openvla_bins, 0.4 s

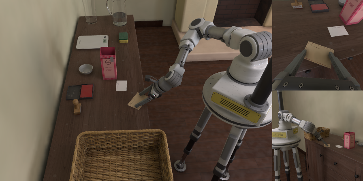R 17 48 1201, -64 42 64, 26 -67 69, 80. Camera 1686, 0 -72 -70

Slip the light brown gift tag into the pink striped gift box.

130 127 129 128 131 131 255
